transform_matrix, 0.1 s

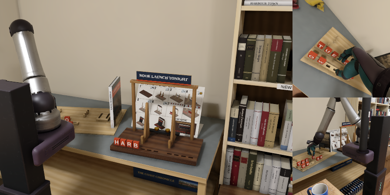R 421 312 126, 5 -3 -100, 97 23 4, 33, tips 15 23 124, 23 71 125, 6 71 125, -10 40 66, -22 39 60. Base. Camera -788 -826 802, 86 35 -36, 38 -93 -1
matrix: -0.224 0.973 0.051 0.421 0.974 0.225 -0.027 0.312 -0.038 0.044 -0.998 0.126; gripper: 0.033; thumb: 0.015 0.023 0.124; index: 0.023 0.071 0.125; middle: 0.006 0.071 0.125; ring: -0.010 0.040 0.066; little: -0.022 0.039 0.060
base: 0.000 0.000 0.000

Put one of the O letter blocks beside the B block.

matrix: -0.242 0.970 0.019 0.413 0.970 0.242 -0.010 0.379 -0.015 0.016 -1.000 0.116; little: -0.021 0.039 0.060
